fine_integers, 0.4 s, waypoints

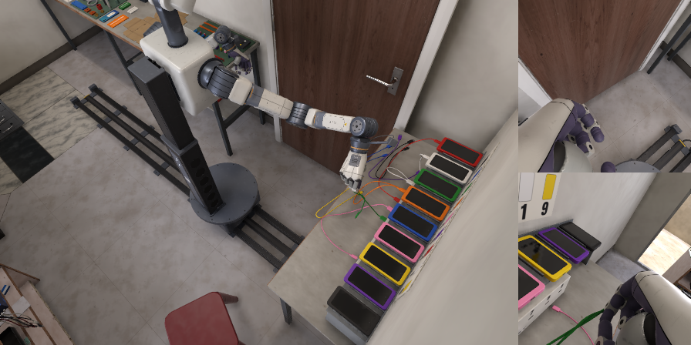R 160 -808 1048, -7 -23 -97, -95 -27 13, 0, tips 18 43 106, 19 52 109, 7 44 65, -10 42 57, -22 41 52. L 365 62 946, -51 -44 -74, -86 21 47, 14, tips 17 -26 106, 17 -67 108, 7 -43 74, -10 -40 66, -21 -39 60. Base. Camera -430 -1065 2104, 31 45 -84, 72 -69 -10
16039,-80839,104819,23366,-17393,1238,0,1753,4257,10628,1885,5222,10940,681,4401,6476,-1007,4227,5721,-2159,4103,5211,36548,6155,94566,16245,-17758,-250,1409,1710,-2620,10623,1717,-6734,10784,655,-4323,7443,-968,-3988,6587,-2135,-3884,5973,0,0,0

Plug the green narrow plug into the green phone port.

15382,-80883,105194,23195,-17473,1235,0,1858,4718,10441,2027,4614,10529,677,4408,6474,-976,4212,5718,-2123,4105,5211,36493,6322,94589,16233,-17763,-233,1451,1711,-2555,10678,1706,-6721,10785,655,-4327,7456,-974,-3987,6594,-2080,-3882,5905,-1,-2,1
